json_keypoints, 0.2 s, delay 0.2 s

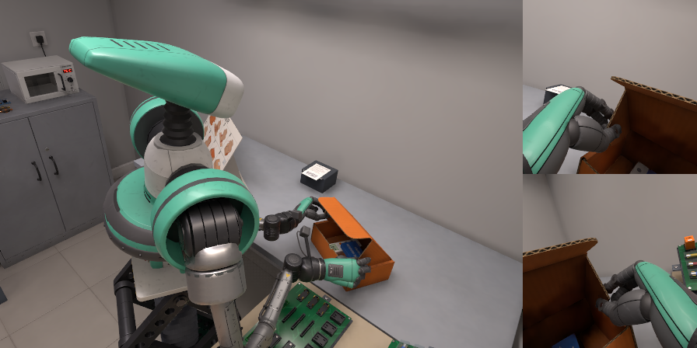R 491 -167 106, 89 19 -42, 38 -81 44, 0, tips 25 42 123, 27 58 127, 5 41 118, -10 43 56, -22 41 51. L 504 47 119, 87 -28 -40, -45 -77 -45, 0, tips 22 -44 123, 22 -61 127, 5 -49 123, -10 -43 56, -22 -42 51. Base. Camera -92 -680 843, 36 77 -54, 92 -39 5
{"right": {"points": [384.0, -190.4, 155.5, 486.8, -159.3, 101.1, 494.4, -175.5, 110.0], "thumb": [25.4, 41.8, 123.2], "index": [27.3, 58.3, 127.3], "middle": [5.1, 41.5, 118.4], "ring": [-10.3, 43.1, 56.1], "little": [-22.1, 41.5, 50.5]}, "left": {"points": [399.7, 80.0, 167.9, 499.8, 39.0, 115.0, 508.8, 54.5, 123.9], "thumb": [21.7, -43.6, 122.6], "index": [22.1, -60.9, 126.8], "middle": [4.6, -49.2, 123.2], "ring": [-10.3, -43.0, 56.2], "little": [-21.9, -42.0, 51.0]}, "base": [0.0, 0.0, 0.000]}

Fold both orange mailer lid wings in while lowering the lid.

{"right": {"points": [385.4, -192.1, 156.3, 487.0, -158.5, 101.0, 495.2, -174.4, 110.0], "thumb": [14.2, 63.8, 112.2], "index": [21.0, 40.2, 120.4], "middle": [5.2, 42.1, 118.9], "ring": [-10.7, 42.6, 55.9], "little": [-21.8, 41.5, 50.4]}, "left": {"points": [401.1, 82.5, 165.7, 499.6, 40.4, 110.8, 509.1, 55.5, 119.8], "thumb": [18.7, -65.4, 111.6], "index": [20.1, -38.9, 118.8], "middle": [5.6, -43.2, 119.2], "ring": [-10.6, -42.5, 55.8], "little": [-21.3, -41.2, 51.5]}, "base": [0.1, 0.0, 0.000]}
